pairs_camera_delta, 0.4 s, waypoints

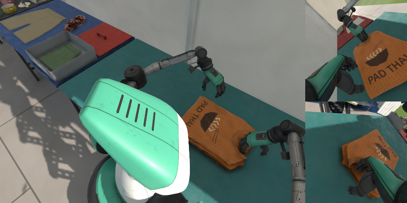R 465 234 867, 24 67 70, -91 -10 41, 57, tips 15 11 124, 22 83 125, 4 83 126, -13 84 121, -28 86 109. L 303 -49 979, 5 63 77, -75 -48 44, 57, tips 15 -10 125, 21 -82 126, 4 -83 126, -12 -83 122, -27 -86 109. Base. Camera 902, -5 -63 -77

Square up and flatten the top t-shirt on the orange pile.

R: position x=+0 y=-4 z=-4 rotation rx=-0.1 ry=+0.0 rz=-0.1 grip=+1 thumb thumb_x=+0 thumb_y=+0 thumb_z=+0 index index_x=-1 index_y=+1 index_z=+0 middle middle_x=+0 middle_y=+0 middle_z=+0 ring ring_x=+0 ring_y=+0 ring_z=+0 little little_x=+0 little_y=+0 little_z=+0 | L: position x=+0 y=+0 z=+0 grip=+1 thumb thumb_x=+0 thumb_y=+0 thumb_z=+0 index index_x=+0 index_y=+0 index_z=+0 middle middle_x=+0 middle_y=+0 middle_z=+0 ring ring_x=+0 ring_y=+1 ring_z=+0 little little_x=+0 little_y=+0 little_z=+0 | base forward=+0 left=+0 turn_left=+0.0
